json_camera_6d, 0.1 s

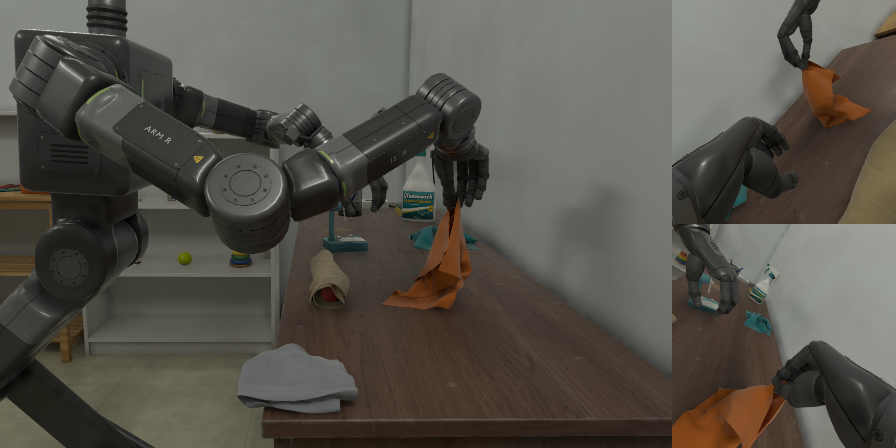R 197 -41 921, 11 88 47, 37 -47 80, 0, tips 14 43 124, 24 49 125, 4 49 126, -13 47 121, -28 49 109. L 55 -34 1119, 21 97 9, -92 16 37, 34, tips 15 -22 125, 21 -72 126, 4 -71 126, -13 -72 122, -27 -74 109. Base. Camera 1108, 1 -98 -18
{"right": {"position": [0.197, -0.041, 0.921], "rotation": [-0.923, -0.084, 0.375, 0.368, -0.473, 0.801], "gripper": 0.000, "thumb": [0.014, 0.043, 0.124], "index": [0.024, 0.049, 0.125], "middle": [0.004, 0.049, 0.126], "ring": [-0.013, 0.047, 0.121], "little": [-0.028, 0.049, 0.109]}, "left": {"position": [0.055, -0.034, 1.119], "rotation": [-0.344, 0.164, -0.925, -0.915, 0.162, 0.369], "gripper": 0.034, "thumb": [0.015, -0.022, 0.125], "index": [0.021, -0.072, 0.126], "middle": [0.004, -0.071, 0.126], "ring": [-0.013, -0.072, 0.122], "little": [-0.027, -0.074, 0.109]}, "base": [0.000, 0.000, 0.000]}

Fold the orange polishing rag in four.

{"right": {"position": [0.215, -0.022, 0.927], "rotation": [-0.886, -0.094, 0.453, 0.438, -0.489, 0.755], "gripper": 0.000, "thumb": [0.017, 0.062, 0.116], "index": [0.020, 0.037, 0.120], "middle": [0.004, 0.043, 0.123], "ring": [-0.013, 0.047, 0.122], "little": [-0.028, 0.049, 0.109]}, "left": {"position": [0.055, -0.034, 1.119], "rotation": [-0.344, 0.164, -0.925, -0.915, 0.162, 0.369], "gripper": 0.034, "thumb": [0.015, -0.022, 0.125], "index": [0.021, -0.072, 0.126], "middle": [0.004, -0.071, 0.126], "ring": [-0.012, -0.071, 0.122], "little": [-0.027, -0.074, 0.109]}, "base": [0.000, 0.000, 0.000]}
